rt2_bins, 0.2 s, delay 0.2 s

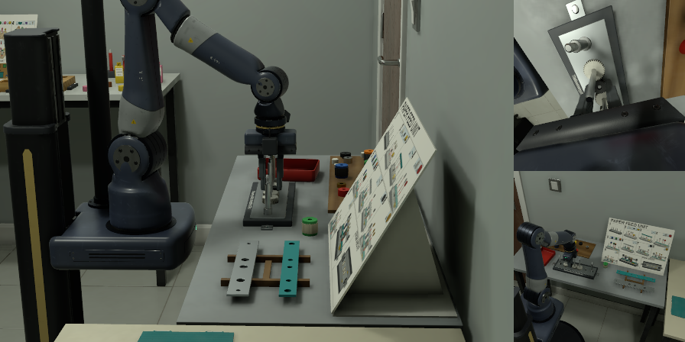R 370 -67 40, 0 0 -100, 100 -1 0, 24. Base. Camera 464 -1880 570, -7 96 -27, 100 6 -2

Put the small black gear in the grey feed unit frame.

0 128 128 128 128 128 128 255 128 128 128
